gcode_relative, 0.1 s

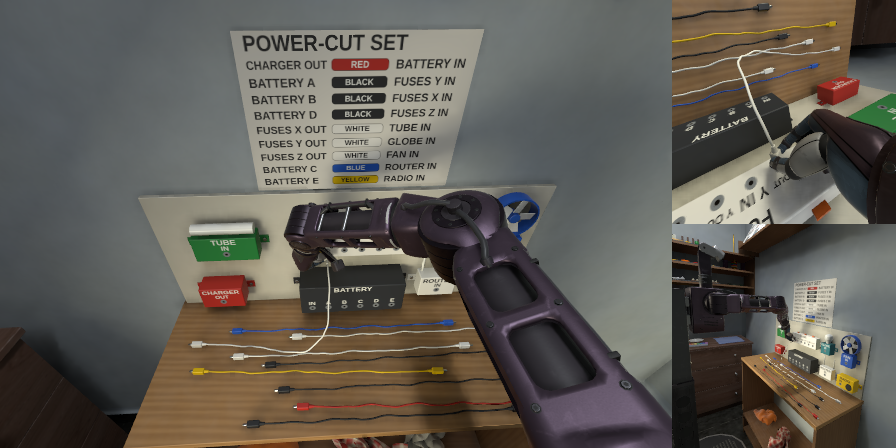R 647 -56 1027, 59 -59 -55, 6 71 -70, 1, tips 14 30 104, 13 49 105, 5 38 53, -9 35 47, -18 35 43. Base. Head -8 38. Camera 136 -13 1519, 78 -11 -61, -14 -99 0

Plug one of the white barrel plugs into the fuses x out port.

G91 G1 X1.1 Y-0.7 Z0.0 A0.1 B0.5 C0.5 S0.0
M100 (thumb) 1.5 6.1 -5.0
M100 (index) 1.8 -6.0 -4.9
